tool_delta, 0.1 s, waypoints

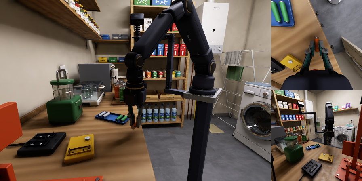R -2 231 439, 1 99 10, 94 3 -35, 13. Camera 288, 0 24 97, 100 0 0

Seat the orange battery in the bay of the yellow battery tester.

R482486488516478468487
